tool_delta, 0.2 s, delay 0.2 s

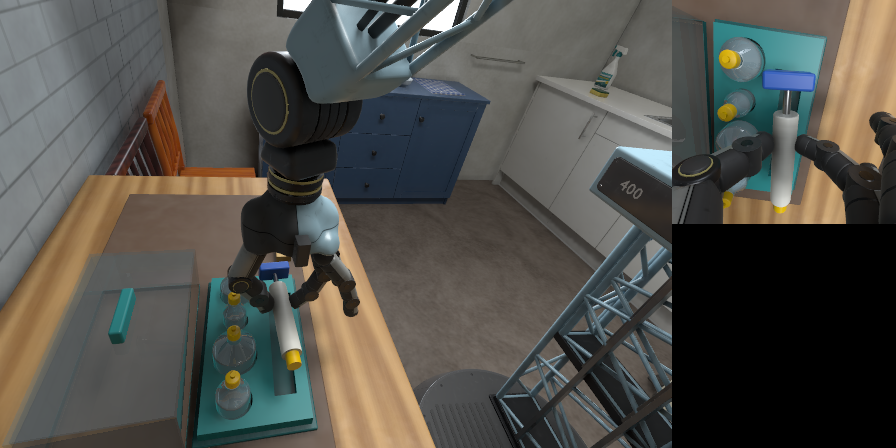R -22 380 333, -3 100 -1, 95 3 30, 19, tips 0 -22 175, 30 95 176, 0 20 177, -30 95 176. Camera 486, 8 59 81, 99 -14 0

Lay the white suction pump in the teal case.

R495504526500500510485t500513495i500500500m500480492r500500500
